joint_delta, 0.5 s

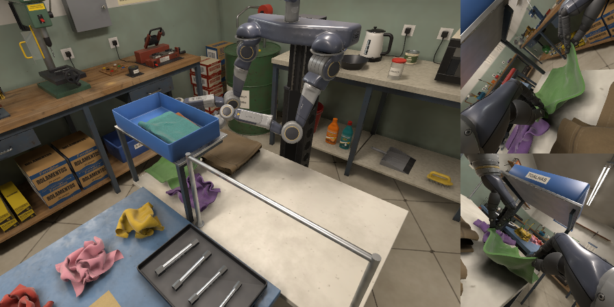R joints 55 22 -16 64 88 -80 -93, 526 -331 107, 54 44 -72, 55 46 70, 0, tips 15 47 124, 22 54 127, 5 42 123, -12 47 122, -28 49 109. L joints -16 33 -46 75 -14 -58 37, 519 -148 101, 32 1 -95, -83 49 -28, 0, tips 16 -39 125, 22 -53 126, 2 -50 125, -13 -47 121, -28 -49 110. Torso joints 627. Base. Camera 1129 740 845, -55 -59 -58, -71 70 -5

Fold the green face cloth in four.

R526475513629471483607500t505538478i495470485m500494496r500500500l500500500 L518469475621428453458500t505458475i497526487m503510495r500500500l500500500 B500500500
